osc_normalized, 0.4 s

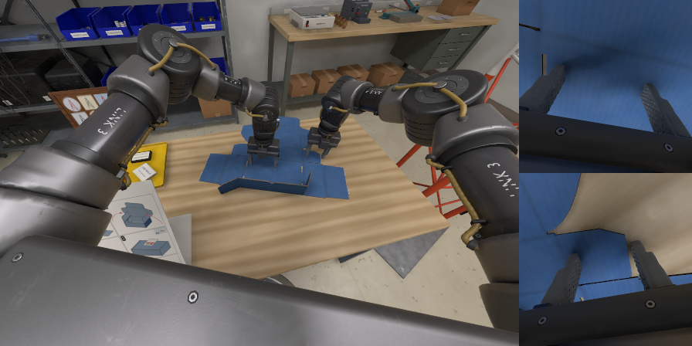R 657 -134 15, 0 7 -100, 2 -100 -7, 60. L 570 77 15, 1 0 -100, 3 -100 0, 90. Base. Head 10 54. Camera 118 13 559, 59 10 -80, 17 -98 0

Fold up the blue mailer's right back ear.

[-0.004, 0.063, 0.001, 0.000, 0.000, 0.000, -0.08, 0.000, 0.000, 0.000, 0.000, 0.000, 0.000, -0.64, 0.001, 0.000, -0.001, 0.000, 0.000]
